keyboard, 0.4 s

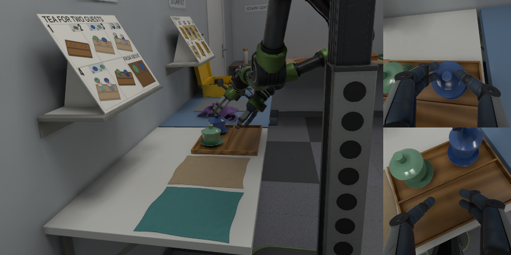R 188 420 1380, -46 83 32, 57 0 82, 46, tips 0 -32 145, 12 31 147, -12 30 147. L 87 399 1522, -67 74 3, 25 20 95, 31, tips 0 25 145, 12 -23 147, -12 -24 147. Base. Camera 511, -2 29 96, 100 7 0

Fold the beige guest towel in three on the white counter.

R> r43 s1 x1 L> r44
